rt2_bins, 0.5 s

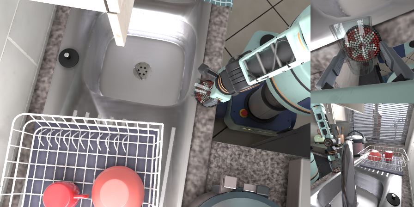R 190 -379 23, -4 -20 -98, -98 17 1, 74. Camera 489 -505 988, -23 -4 -97, -17 98 0

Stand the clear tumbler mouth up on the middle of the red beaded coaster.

0 128 127 129 199 116 125 19
